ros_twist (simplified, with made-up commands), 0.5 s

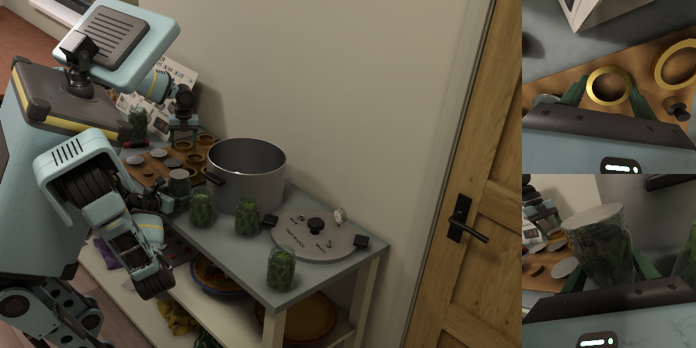R 414 132 46, 86 48 -20, 48 -88 -2, 75. L 559 496 26, 1 0 -100, 95 -30 0, 72. Base. Camera -151 -1441 1082, 42 76 -49, 89 -44 7

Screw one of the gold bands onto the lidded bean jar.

right_twist: {linear: {x: 0.000, y: 0.000, z: 0.000}, angular: {x: 0.00, y: 0.00, z: 0.00}}
right_gripper: {position: 0.069}
left_twist: {linear: {x: -0.024, y: -0.057, z: 0.093}, angular: {x: 0.00, y: 0.00, z: 0.00}}
left_gripper: {position: 0.063}
cmd_vel: {linear: {x: 0.000, y: 0.000}, angular: {z: 0.000}}
